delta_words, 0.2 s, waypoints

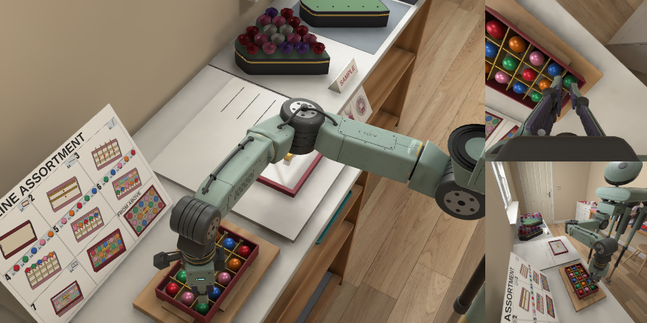R -79 1089 615, 0 100 0, 8 0 -100, 13. Base. Camera 1183, 0 75 66, 100 0 0

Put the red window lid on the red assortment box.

R right 6 up 4 away 6 tipaway 0 open 19 B500500500
